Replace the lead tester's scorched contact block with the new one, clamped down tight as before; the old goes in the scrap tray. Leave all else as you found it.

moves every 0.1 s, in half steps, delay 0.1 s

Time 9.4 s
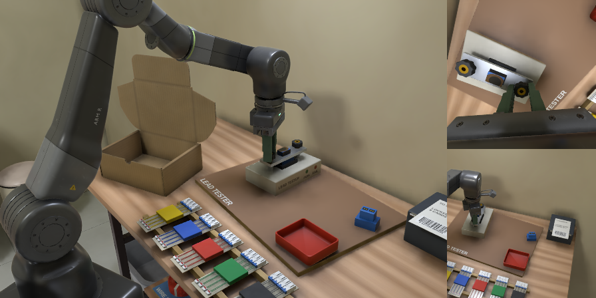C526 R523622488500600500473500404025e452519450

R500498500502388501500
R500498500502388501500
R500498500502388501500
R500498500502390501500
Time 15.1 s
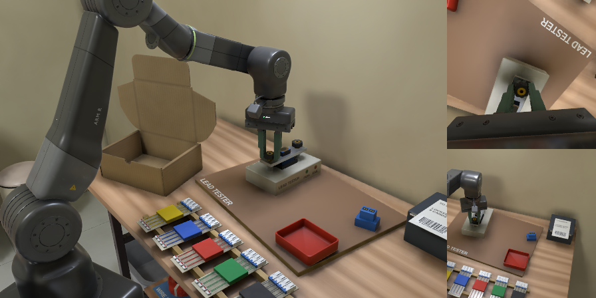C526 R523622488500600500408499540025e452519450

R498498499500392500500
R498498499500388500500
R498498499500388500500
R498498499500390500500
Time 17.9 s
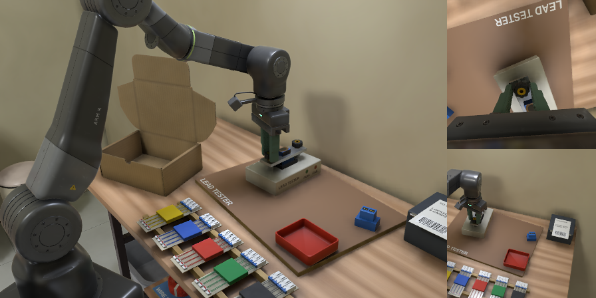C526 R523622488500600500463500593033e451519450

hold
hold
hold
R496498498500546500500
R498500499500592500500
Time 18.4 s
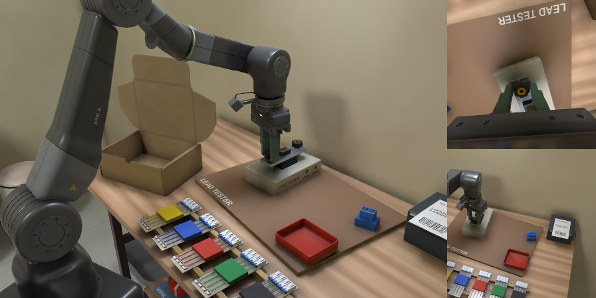C526 R523622488500600500461500592033e451519450

R498500499500610500500
R498498499500612500500
R498498499500612500500
R498498499500612500500
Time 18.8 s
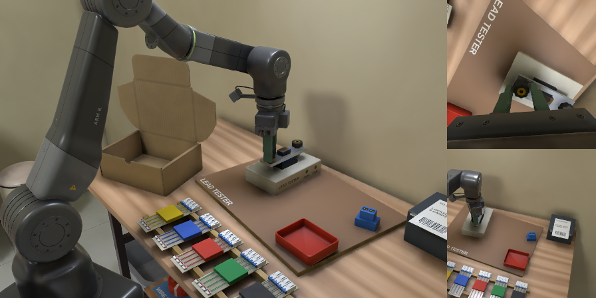C526 R523622488500600500541500591033e451519450

R498498499500612500500
R496498498500610500500
R496498498500610500500
R498498499500612500500
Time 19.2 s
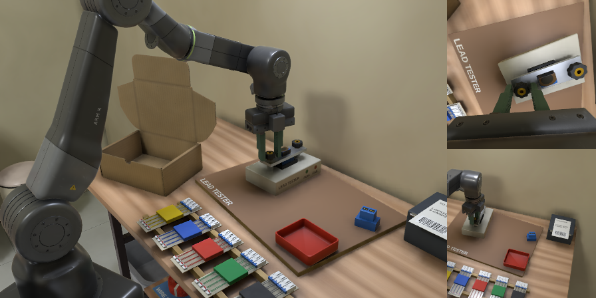C526 R523622488500600500595500531033e451519450

R498498499498612499500
R498498499499612502500
R498498499500612500500
R498500499500612500500
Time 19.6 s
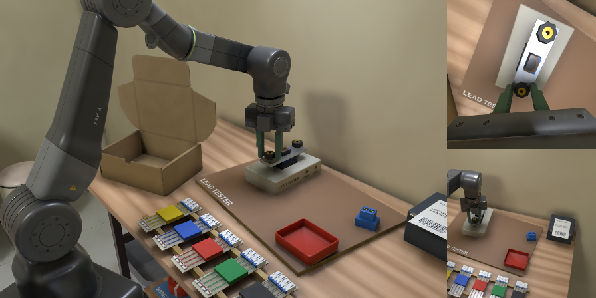C526 R523622488500600500587500450033e451519450

R498500499500610500500
R498498499500610500500
R498498499500612500500
R496498498500612500500
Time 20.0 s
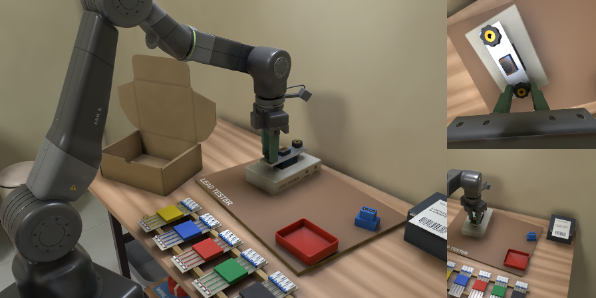C526 R523622488500600500521500402033e452519450

R498498499500612500500
R498498499498612499500
R498498499498610499500
R498498499500610500500
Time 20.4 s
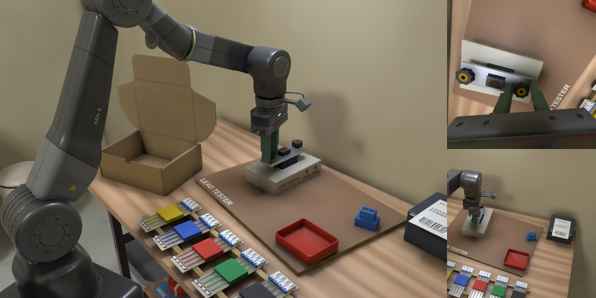C526 R523622488500600500441500419033e451519450

R498498499500612500500
R498498499500612500500
R498500499500612500500
R496498498501606498487
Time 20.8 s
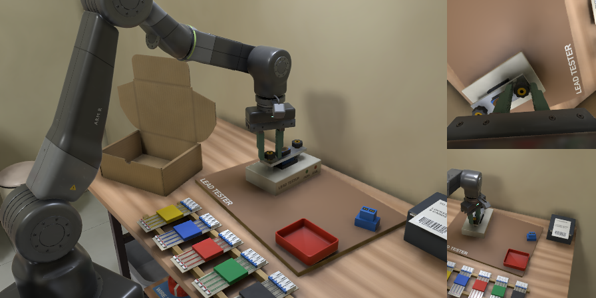C526 R523622488499600500401499489033e452519450

R496498498498582499500
R498498499500554500500
R500500500500528500500
hold
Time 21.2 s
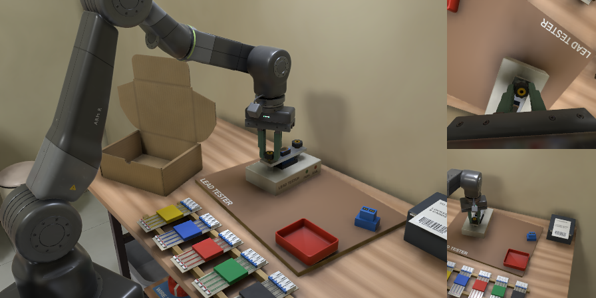C526 R523622488500600500409500542025e452519450

hold
R498500499500492500493
R498500499500454500504
R498500499501412498500
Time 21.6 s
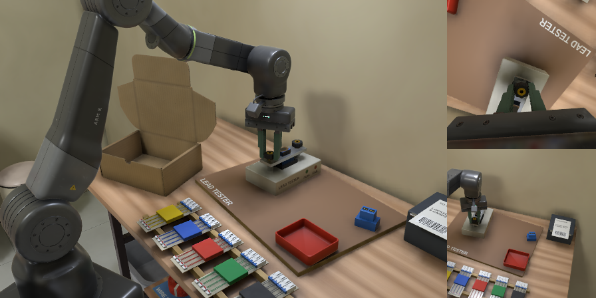C526 R523622488499600500407500537025e452519450

R498500499500392500500
R498500499500388500500
R498500499502388501500
R498500499502388501500
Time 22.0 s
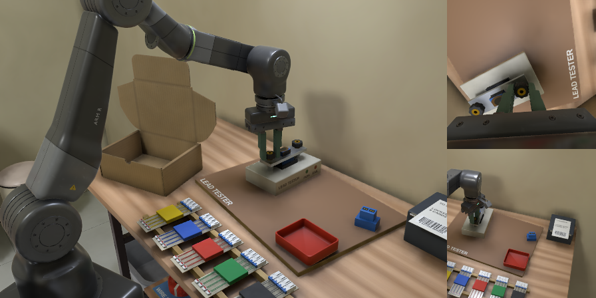C526 R523622488500600500405500470025e451519450

R498500499500388500500
R498500499500388500500
R498500499500388500500
R498500499502390501500
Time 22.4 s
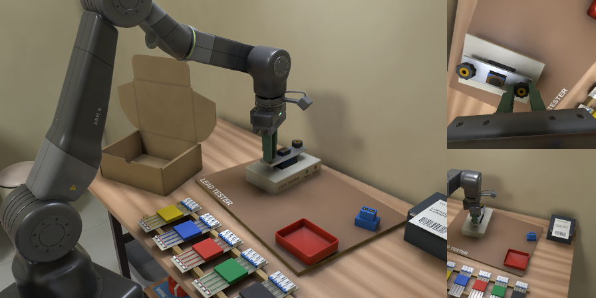C526 R523622488500600500469500405025e451519450

R496500498502390501500
R496500498502388501500
R496500498500388500500
R496500498500388500500
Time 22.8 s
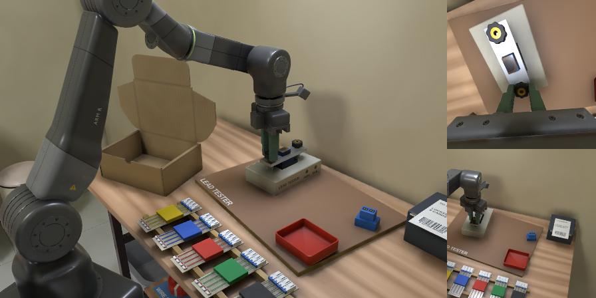C526 R523622488500600500540500408025e451519450

R496500498502388501500
R498500499500388500500
R498500499500390500500
R498500499500390500500
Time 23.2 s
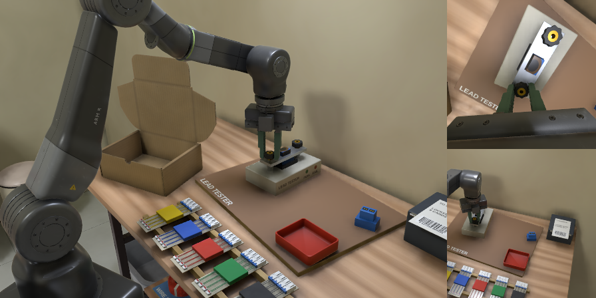C526 R523622488500600500598500478025e451519450

R498500499500388500500
R498500499499388502500
R498500499500388500500
R498500499500388500500
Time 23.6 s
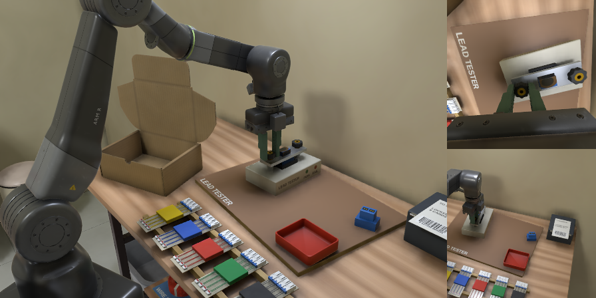C526 R523622488500600500587500549025e451519450

R498500499500388500500
R498500499500390500500
R498500499500390500500
R498500499500392500510
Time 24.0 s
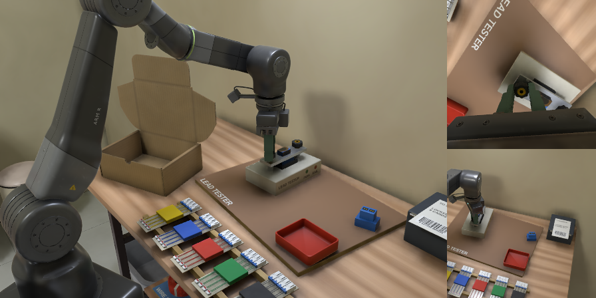C526 R523622488500600500512500599025e451519450

R498500499500416500508
R498500499500446500500
R498500499500474500500
hold
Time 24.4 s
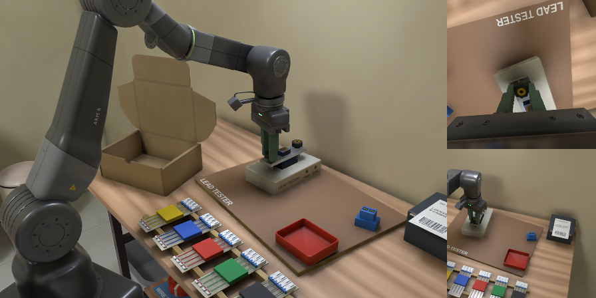C526 R523622488500600500459500591034e451519450

hold
R498496499500500500500
hold
hold
hold
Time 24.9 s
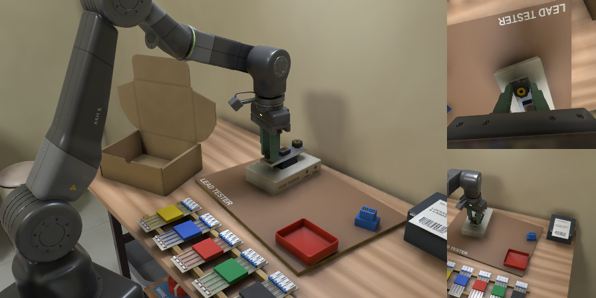C526 R523622488500600500458500591033e451519450

R498500499500546500500
R498500499500592500500
R498498499500610500500
R496498498500612500500
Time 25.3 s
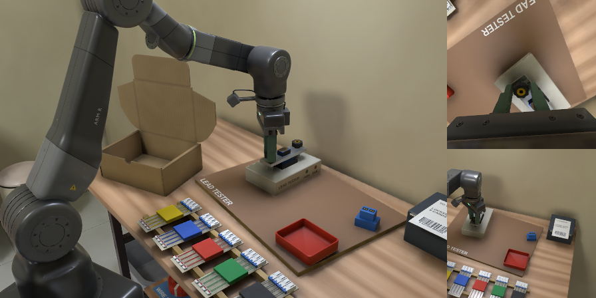C526 R523622488500600500490500599033e452519450

R498498499500612500500
R498498499498612499500
R498498499498612499500
R498498499500610500500
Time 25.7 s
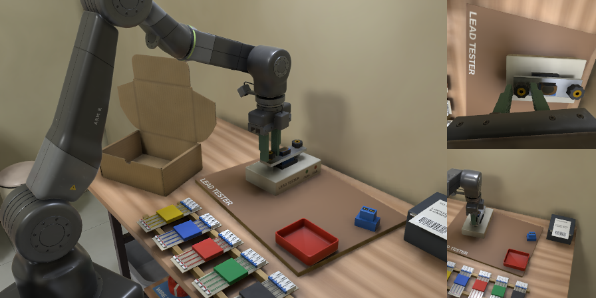C526 R523622488500600500575500567033e451519450

R498498499500610500500
R498498499500612500500
R498500499498612499500
R496500498498612499500
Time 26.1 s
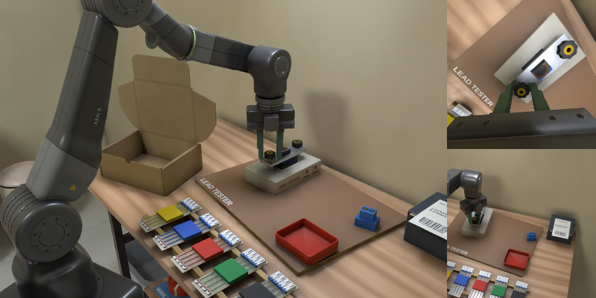C526 R523622488500600500600500500033e452519450

R496498498500612500500
R498498499500610500500
R498498499500610500500
R498498499500612500500
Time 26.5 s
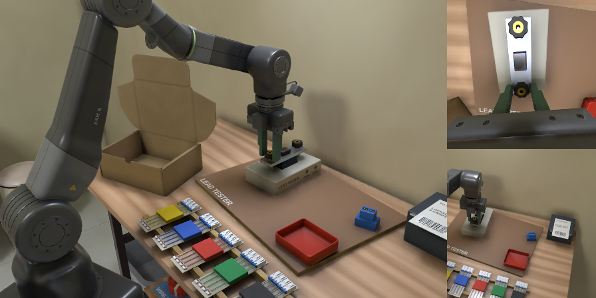C526 R523622488499600500559500419033e451519450

R498498499500612500500
R498498499498612499500
R498498499498612499500
R498498499500610500500
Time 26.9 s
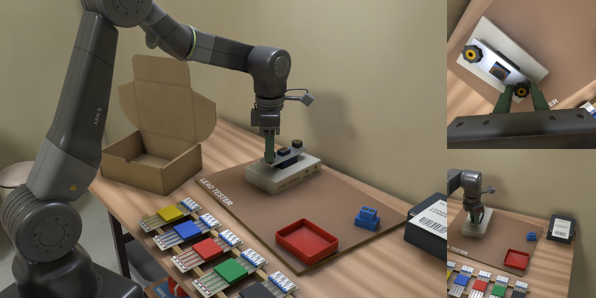C526 R523622488500600500479500402033e452519450

R499500497501610498500
R498500499500612500500
R498498499500612500500
R498498499498612499500
